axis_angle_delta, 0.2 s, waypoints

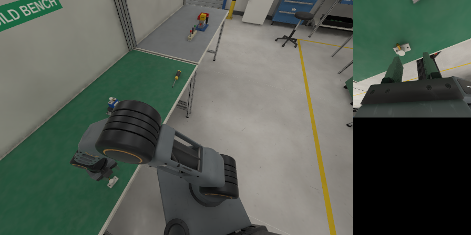R 228 406 85, -6 -6 -100, 56 -83 1, 48. Base. Camera 9 148 737, 55 -15 -82, -26 -97 0

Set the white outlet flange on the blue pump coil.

position: -2.8 1.1 -0.8; rotation: 0.03 0.13 0.99 7.6
base: 0.0 0.0 0.0
